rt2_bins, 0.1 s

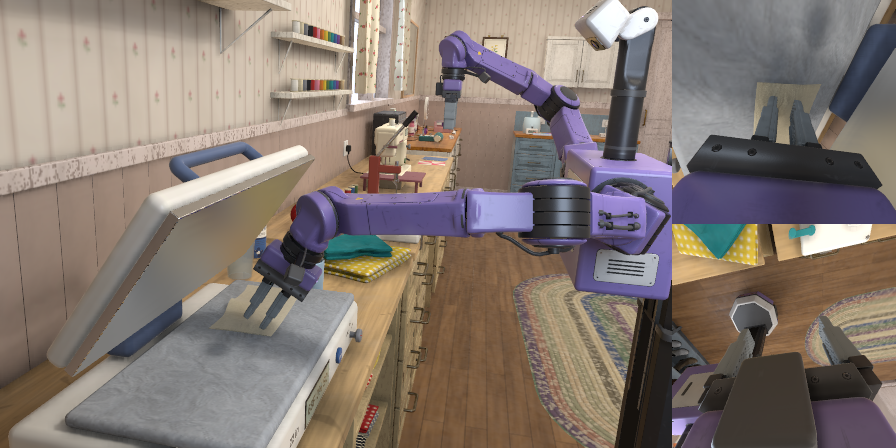R 420 -408 390, 0 0 -100, 0 -100 0, 94. L 664 464 118, 50 3 -86, 86 4 50, 21. Camera 336 1329 505, 22 -95 -24, -97 -24 4

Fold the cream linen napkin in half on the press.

0 128 128 128 128 128 128 0 127 123 138 122 127 135 199
